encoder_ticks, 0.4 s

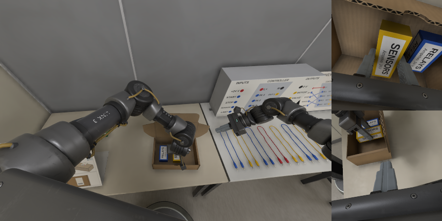R joints 71 33 -89 64 -59 38 20, 568 -171 954, -17 75 -64, 97 22 0, 0. L joints 77 -5 -124 92 -65 -31 23, 452 33 831, 30 7 -95, -23 97 0, 41. Torso joints 849. Base. Camera 127 18 1544, 65 16 -74, 23 -97 0
2857,2423,1039,2772,1375,2479,2280,0,2921,1990,640,3092,1308,1697,2307,41,849,0,0,2048

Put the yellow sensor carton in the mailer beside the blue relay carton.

2857,2422,1039,2771,1375,2480,2279,0,2885,1990,620,3049,1346,1677,2266,56,850,0,0,2048
